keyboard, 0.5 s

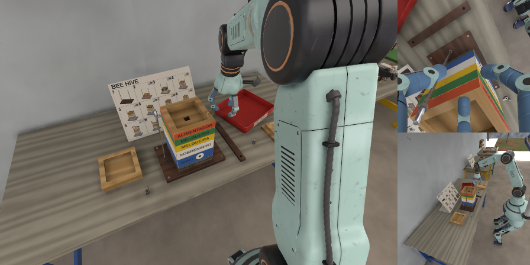R 101 463 551, 2 100 3, -58 4 -81, 49, tips 0 -32 146, 28 16 146, -28 17 146. Base. Camera 1521, 0 74 68, 100 0 0

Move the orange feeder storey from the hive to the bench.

> a119 r10 s50 k1 q10 x1
